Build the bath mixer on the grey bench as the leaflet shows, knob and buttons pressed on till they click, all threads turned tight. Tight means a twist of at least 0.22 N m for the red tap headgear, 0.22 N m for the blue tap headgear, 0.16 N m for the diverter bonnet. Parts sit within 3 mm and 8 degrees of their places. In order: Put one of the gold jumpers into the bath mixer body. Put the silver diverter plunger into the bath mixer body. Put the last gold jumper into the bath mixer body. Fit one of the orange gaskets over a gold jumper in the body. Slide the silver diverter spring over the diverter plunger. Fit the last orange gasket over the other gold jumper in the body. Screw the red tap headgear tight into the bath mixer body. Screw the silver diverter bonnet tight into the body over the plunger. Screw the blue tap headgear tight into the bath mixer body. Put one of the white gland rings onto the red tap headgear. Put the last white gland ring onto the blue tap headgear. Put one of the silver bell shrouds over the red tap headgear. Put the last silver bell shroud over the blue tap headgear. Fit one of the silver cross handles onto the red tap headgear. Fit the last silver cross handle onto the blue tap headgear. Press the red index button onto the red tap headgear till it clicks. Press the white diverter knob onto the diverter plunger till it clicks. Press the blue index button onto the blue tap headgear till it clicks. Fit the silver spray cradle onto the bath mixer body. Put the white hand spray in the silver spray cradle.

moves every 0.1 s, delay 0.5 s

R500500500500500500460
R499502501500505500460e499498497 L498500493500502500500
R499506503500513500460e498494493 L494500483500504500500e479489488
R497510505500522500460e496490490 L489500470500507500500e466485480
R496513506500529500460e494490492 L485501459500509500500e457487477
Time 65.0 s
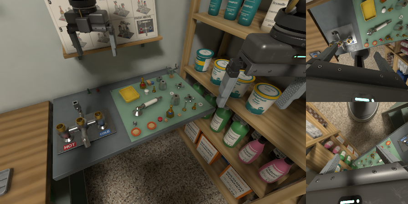C545 R547551300500600500400500503110e608484281 L450557366500600500600500498110e427489306 E502545

R496514507500532500460e494497500 L483501454500510500500e455491475
R496515509501533500466e495503509 L483502454500511500500e457493474
R497516510501534500500e496507513 L485502455499511500500e460496474
R497516510500534500500e496507514 L485502455499511500500e462498474
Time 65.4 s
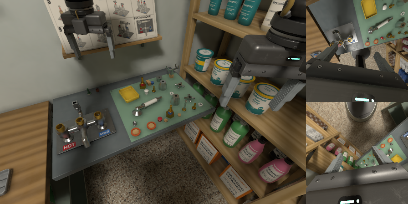C545 R546554301500600500404500526067e607481279 L447558357500600500599500490110e419485301 E502545

R497516508500533500500e496507513 L485501455499510500500e465499474
R496515508500533500500e496508513 L485501455499510500500e468500474
R496515508501533500500e496508513 L487501462499509500500e474501478
R497515509501533500500e496508512 L490501474499506500500e482501484
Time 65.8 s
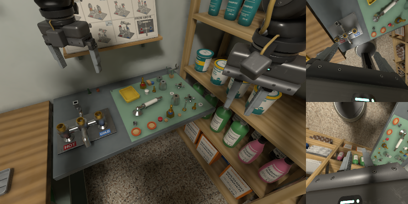C545 R545560305500600500424500565026e605482282 L441558340500600501597500476110e400482291 E502545

R497516509500534501500e496508512 L495501486499504500500
R497516509500534501500 L499501495
R497516509500533500500
R497516509500533500500
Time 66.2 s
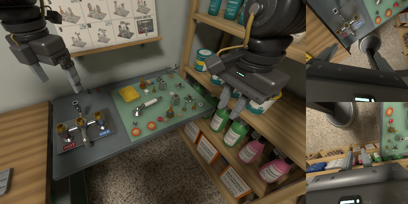C545 R544567309500600500470500595026e603485288 L434559320500600501592500461110e387482280 E502545

R497515508500533500500
R497515508501534500500
R497515508501533500500e494508510
R496516509500533500500e493508510
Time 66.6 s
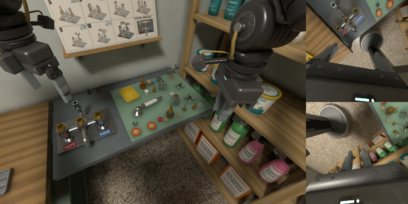C545 R542575313500600500520500598026e600489293 L433559318500600500591500458110e384483277 E502545

R496516509500533500500
R497516508500534500500
R497515508501533500500
R497515508501533500500
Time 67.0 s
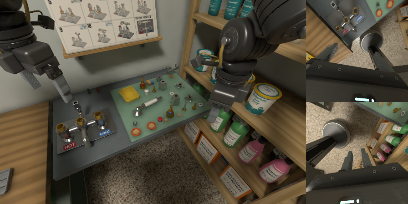C545 R540581316500600500564500576026e599493299 L433559318500600500591500459110e384483277 E502545

R497513507500528500500
R498509506500520500500
R499505503500512500500e498502502
Re499498500
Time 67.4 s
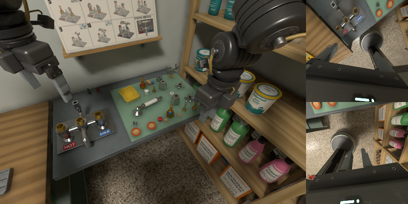C545 R539587320500600500591500542026e596498303 L433559318500600500591500459110e384483277 E502545

L500499499
hold
hold
B501500504
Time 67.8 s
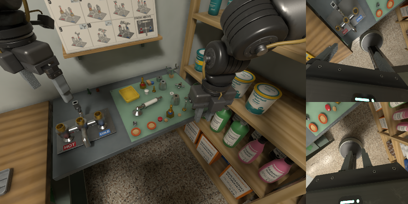C545 R538592322500600500599500510026e595502306 L433559318500600500591500459110e384483277 E502545

B504500513
B508500526
R498500501 B511500540
R497501502500500500500 L497501501 B514501551
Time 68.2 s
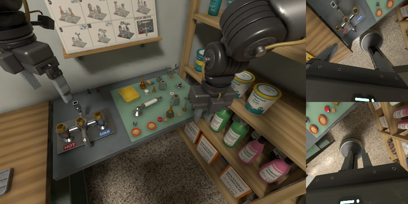C545 R538592322500600500599500510026e594501307 L433559318500600500591500459110e384483277 E502545

B517501560
B519501566
R499499500 L500500500500499500500 B521501572
L500500499 B522502576
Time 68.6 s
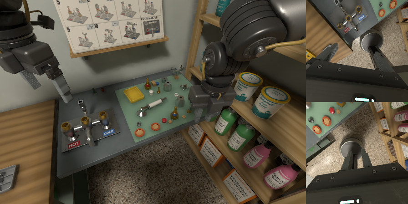C545 R538592322500600500599500510026e596501304 L433559318500600500591500459110e385483279 E502545

B522502577
B521502572
B520501569
B518501563
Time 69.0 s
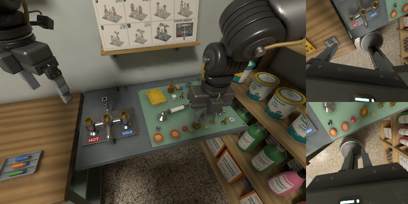C545 R538592322500600500599500510026e597502303 L433559317500600500591500459110e385483279 E502545

B516501556
R501500499 L501499500 B513501544
B510501533
B506500520
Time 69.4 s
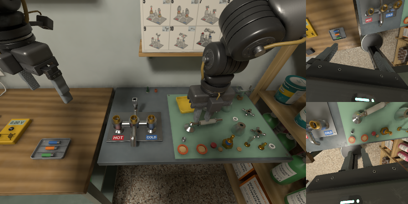C545 R538592322500600500599500510026e594501306 L433560317500600500591500459110e384483277 E502545

R502500499 L502500499
L503499499500501500500
hold
hold
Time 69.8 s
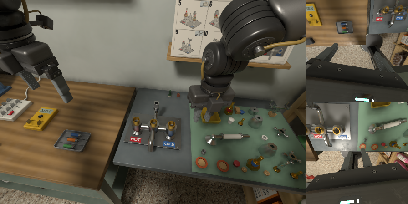C545 R538592322500600500599500510026e594501306 L433559317500600500591500459110e384483277 E502545

hold
hold
R500498500 L500498500
R501494499e500494500 L501494499e500494500
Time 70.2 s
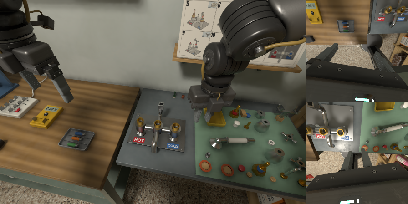C545 R538592322500600500599500510026e594502307 L433559318500600500591500459110e384483278 E502545

R501488499e500488500 L501488499e500488500
R500483500e500483501 L500483500e500483501
R499479500e500480500 L499479500e500480500
R499475500e500477498 L500475500e501477498
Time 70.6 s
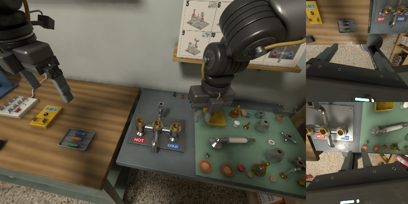C545 R538592322500600500599500510026e595502306 L433559318500600500591500459110e384483277 E502545

R500475500e500477498 L500475500e501478498
R501478499e500479499 L500478499e500479499
R501480499e500480500 L501479500e500480500
R500481500e500480501 L500481500e500480501
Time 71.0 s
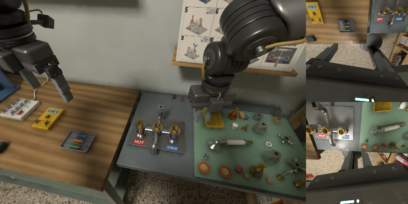C545 R538591322500600500599500510026e595502306 L433558318500600500591500459110e384484277 E502545

R500480500e500480501 L500481500e500480501
R500479500e500479500 L500479500e500479500
R500478500e500479500 L500478500e500479500
R500478500e500479500 L500478500e500479500
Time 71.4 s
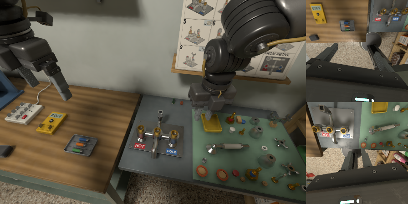C545 R538590322500600500599500510026e595501306 L433557318500600500591500459110e384482277 E502545

R500481500e499480501 L500480500e500480500
R500481500e500480500 L500480500e500480500
R500481500e500481500 L500481500e500481500
R500480500e500480500 L500481500e500481500
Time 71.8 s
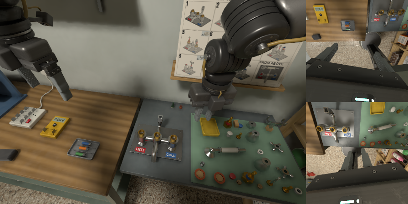C545 R538590322500600500599500510026e595501306 L433557318500600500591500459110e384482277 E502545

R500480499e500480500 L500481500e500480500
R500480499e500480500 L500480499e500480500
R500480500e500480500 L500480499e500480500
R500482500e500481501 L500481500e499481501
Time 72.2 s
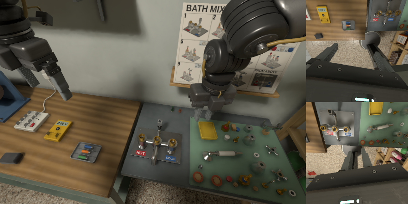C545 R538590322500600500599500510026e595501306 L433557318500600500591500459110e384482277 E502545

R500485500e499483503 L500485500e499481502
R500490500e499488503 L500490500e499486502
hold
hold
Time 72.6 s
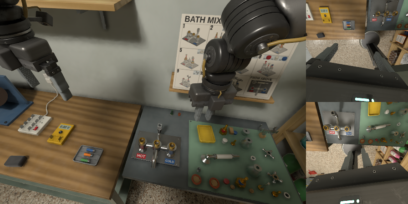C545 R538590322500600500599500510026e595502306 L433558318500600500591500459110e384483277 E502545

hold
hold
hold
E491500
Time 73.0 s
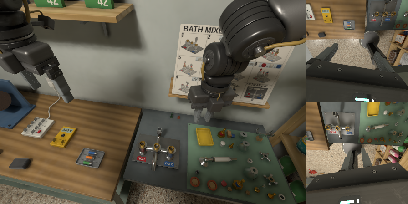C545 R538592322500600500599500510026e594502307 L433560318500600500591500459110e384483277 E502545

E468499
E436497
E411496
E403495
E417496
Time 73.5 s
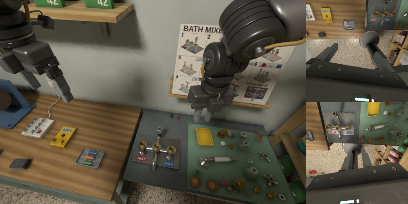C545 R536592323500600500599500512026e593502309 L432559316500600500592500460110e383483275 E501545

E447497
hold
hold
hold
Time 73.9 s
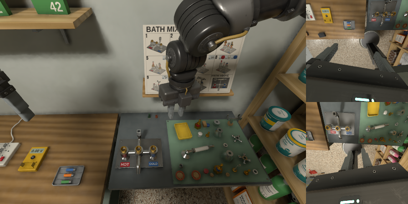C544 R506592329500600500591500541026e565502333 L408560292500600500599500490110e375483238 E483544

hold
hold
hold
R509510504
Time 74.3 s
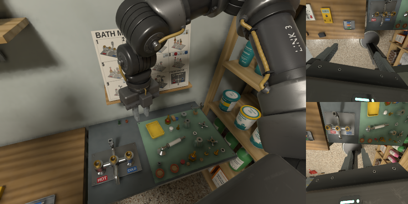C543 R488592329500600500582500557026e545502343 L398560275500600500600500508110e375483215 E473543

R518522508501499501500
R527532512502499501500
R532538514502499501500
R535541515502499501500
R535541515502498502500e531530512
R534540514e532530509
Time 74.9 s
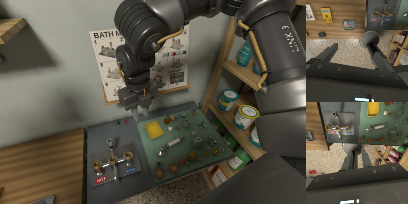C543 R490595330500600500582500557026e548505346 L398560274500600500600500508110e375483215 E473543

R533540514502499501500e533532508
R533540514502499501500e533533505
R534540515502499502500
R534541515503499502500
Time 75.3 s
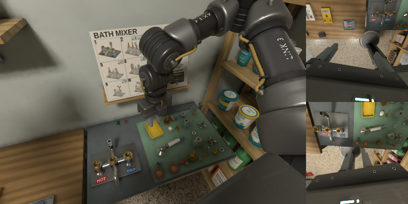C544 R505614337498600504581500559026e559518351 L398560274500600500600500508110e375483215 E473543

R533540516503498502500e541541495
R532540518502498502500e542541491
R531540521503499502500e536532489
R525536523503499502500e528525490 L500500500
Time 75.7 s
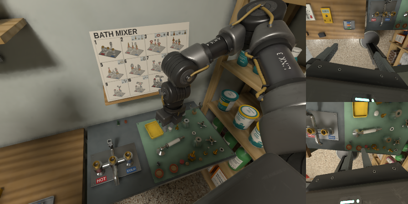C543 R518629343496600505580500560026e574533354 L398560274500600500600500508110e375483215 E473543

R520532526503498502500
R514526526e515522492
R511521525
R507517525
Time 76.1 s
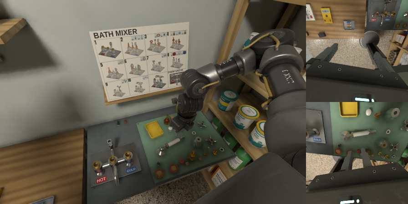C543 R533650351492599509578500562026e590549350 L398560274500600500600500508110e374483215 E473543

R504515527
R500514528
R497511530
R495509531
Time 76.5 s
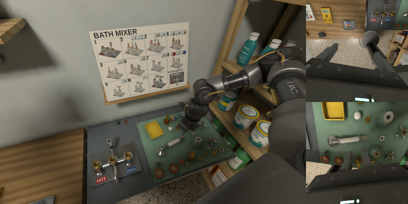C543 R540660361491599511577500564026e597557347 L398559274500600500600500508110e375483215 E473543

R494506530
R494504526
R494502521
R496501512
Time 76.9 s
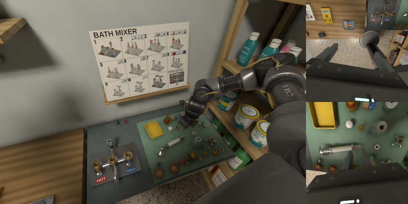C543 R541667373490599511577500564026e593561349 L398559274500600500600500508110e375483215 E473543

hold
hold
hold
hold
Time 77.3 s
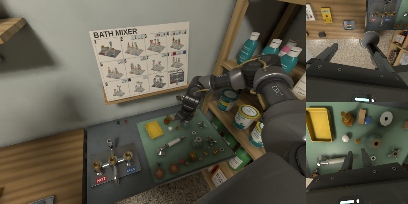C544 R538670386490599511577500564026e586563352 L398559274500600500600500508110e375483215 E473543

hold
R498510501
R496520501
R496523501
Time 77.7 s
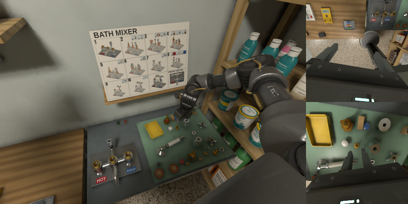C543 R538670387490599512577500564026e585563352 L398559274500600500600500508110e375483215 E473543

R498520502
R498518502
R499515501
R499508500
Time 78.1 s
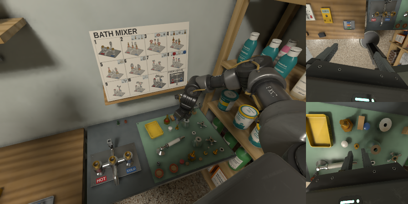C543 R537675387490599511577500564026e583566352 L398559274500600500600500508110e375483215 E473543

hold
hold
R500499500500500500474
hold
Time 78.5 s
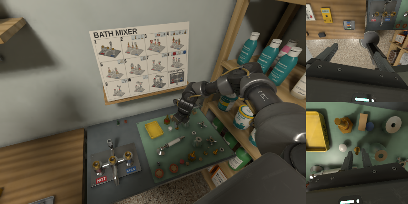C543 R536682388490599512577500564026e579571352 L398559274500600500600500508110e375483215 E473543

hold
hold
hold
hold
hold
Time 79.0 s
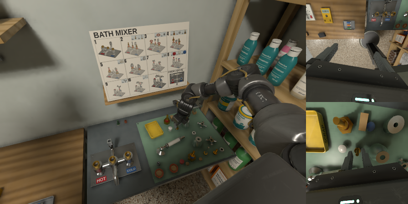C543 R536683388490599512577500564015e579571352 L398559274500600500600500508110e375483215 E473543

hold
R503490491
R504481481e517483498
R495476471
R481475464
R466479466
R455484472
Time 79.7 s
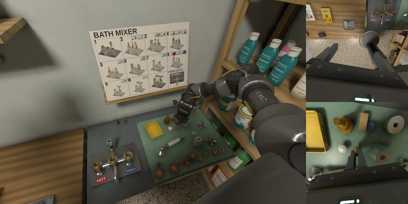C543 R536682388490599512577500564009e581570352 L398559274500600500600500508110e375483215 E473543

R450487475
R450488475
R451488475e455497508
R452487474e453496506
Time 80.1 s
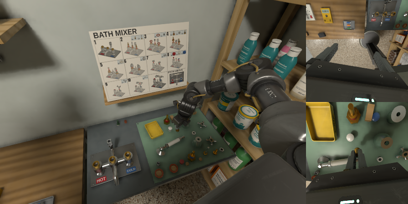C543 R532672375490599512577500564009e583564353 L398559274500600500600500508110e374483215 E473543

R452486474e452495504
R451487474e450497501
R451488475e448496498
R451487475
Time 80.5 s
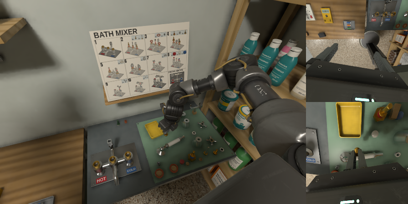C544 R511667363491599512577500564009e567564356 L398560274500600500600500508110e375483215 E473543

R451487474
R452487474
R452487474
R451487474
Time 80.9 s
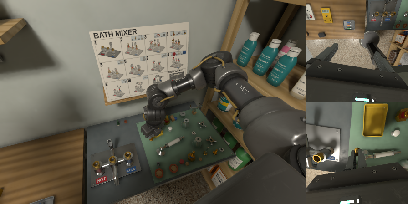C543 R487661351491599511577500564009e545562357 L398560274500600500600500508110e375483215 E473543

R451487474
R451487474
R451488475e453493474
R452491475e454493471
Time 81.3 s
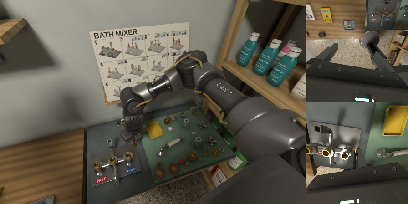C543 R469656341491599511577500564009e524560352 L398560274500600500600500508110e375483215 E473543

R459502478
R468515482
R481522490
R492522497
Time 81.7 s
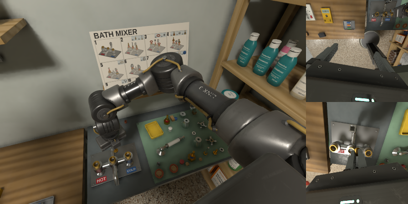C543 R448650330491599511577500564009e503558342 L398560274500600500600500508110e375483215 E473543

R499515500
hold
hold
hold
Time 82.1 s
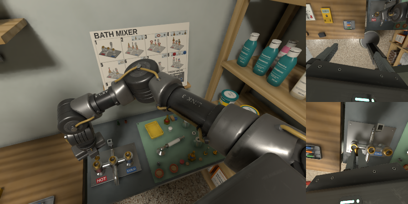C543 R432653321491599511577500564009e490561332 L398560274500600500600500508110e375483215 E473543

hold
hold
hold
hold
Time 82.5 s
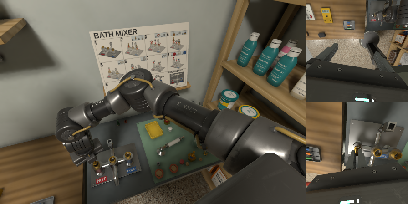C544 R431658320490599511577500564009e489564331 L398560274500600500600500508110e375483215 E473543

hold
hold
hold
hold
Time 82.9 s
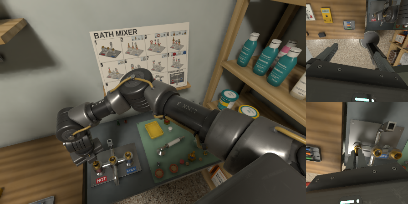C543 R431658321490599511577500564009e489564331 L398560274500600500600500508110e375483215 E473543

hold
hold
hold
R500501499
R500502499
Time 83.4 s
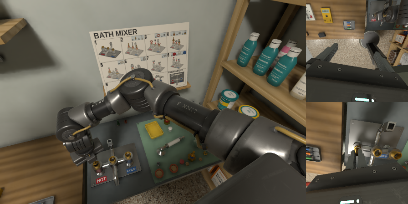C543 R431658321490599511577500564009e489564331 L398560274500600500600500508110e375483215 E473543

R501504499
R501505499
R500505500
R500505500
R500505500
R500505500
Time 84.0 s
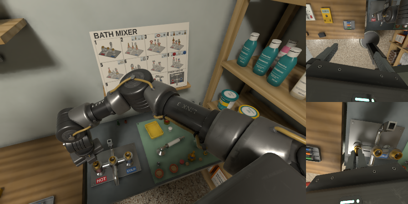C543 R431659320490599511577500564009e489565331 L398560274500600500600500508110e375483215 E473543

R500504500
R500505500
R500505500
R500504500
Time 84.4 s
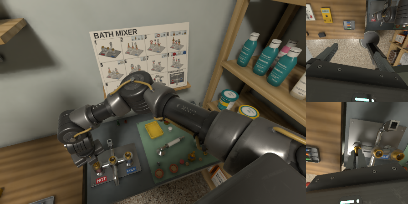C543 R431662320491599511577500564009e489566330 L398560274500600500600500508110e375483215 E473543

R500504500
R500505500
R500504500
hold
